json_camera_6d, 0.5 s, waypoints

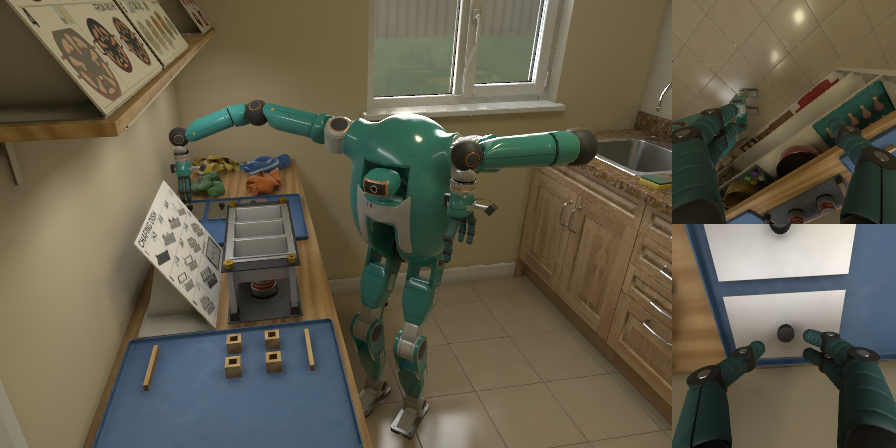R -571 -104 1853, 1 91 42, 15 42 -90, 42, tips 0 -30 145, 12 29 147, -12 29 146. L 300 56 1194, 1 90 43, -57 36 -74, 100, tips 0 59 145, 12 -58 147, -12 -58 147. Base. Camera 775, -1 -90 -43
{"right": {"position": [-0.571, -0.104, 1.853], "rotation": [0.989, -0.067, 0.129, 0.145, 0.419, -0.896], "gripper": 0.042, "thumb": [0.000, -0.030, 0.145], "index": [0.012, 0.029, 0.147], "middle": [-0.012, 0.029, 0.146]}, "left": {"position": [0.300, 0.056, 1.194], "rotation": [0.824, 0.231, -0.517, -0.566, 0.358, -0.743], "gripper": 0.100, "thumb": [0.000, 0.059, 0.145], "index": [0.012, -0.058, 0.147], "middle": [-0.012, -0.058, 0.147]}, "base": [0.000, 0.000, 0.000]}

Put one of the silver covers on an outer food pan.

{"right": {"position": [-0.568, -0.073, 1.869], "rotation": [0.989, -0.066, 0.131, 0.147, 0.420, -0.895], "gripper": 0.042, "thumb": [0.000, -0.030, 0.145], "index": [0.012, 0.029, 0.147], "middle": [-0.012, 0.029, 0.146]}, "left": {"position": [0.300, 0.056, 1.194], "rotation": [0.824, 0.231, -0.517, -0.566, 0.358, -0.743], "gripper": 0.100, "thumb": [0.000, 0.059, 0.145], "index": [0.012, -0.058, 0.146], "middle": [-0.012, -0.058, 0.146]}, "base": [0.000, 0.000, 0.000]}
